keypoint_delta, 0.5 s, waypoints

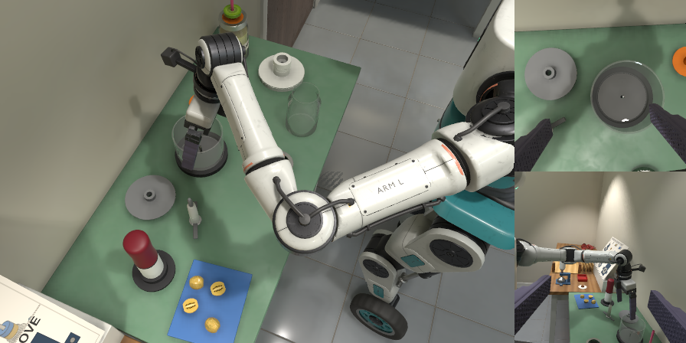R 291 424 838, -57 12 -81, -82 1 58, 128. L -120 750 534, -23 97 6, 27 0 96, 128. Base. Camera 897, 0 86 51, 100 0 0

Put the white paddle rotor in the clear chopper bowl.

R500500500 L515491398465497495510495486 B500500500
